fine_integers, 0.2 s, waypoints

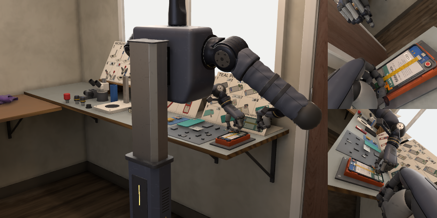R 437 -156 922, 13 30 -95, 39 86 32, 0, tips 21 44 80, 17 48 125, 6 43 74, -10 40 66, -22 39 60. L 503 16 857, -1 -3 -100, 4 100 -4, 0, tips 17 -37 106, 19 -54 108, 7 -44 67, -10 -41 60, -21 -41 54. Base. Camera -1155 -1012 1479, 72 65 -25, 67 -75 -1
43679,-15616,92155,6347,29674,4936,0,2119,4433,8009,1710,4819,12466,590,4344,7422,-1004,3995,6639,-2231,3922,5961,50264,1608,85742,-689,-31358,550,0,1725,-3671,10632,1895,-5377,10834,674,-4353,6675,-980,-4114,5951,-2130,-4075,5374,0,0,0

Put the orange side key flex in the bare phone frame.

43664,-15578,92169,6345,29673,4929,0,2117,4443,8009,1738,4851,12470,589,4344,7414,-977,3970,6604,-2230,3923,5953,50307,1671,85664,-9,-31356,761,0,1755,-3978,10493,1993,-5113,10667,668,-4351,6724,-992,-4132,5959,-2088,-4076,5372,1,1,-2
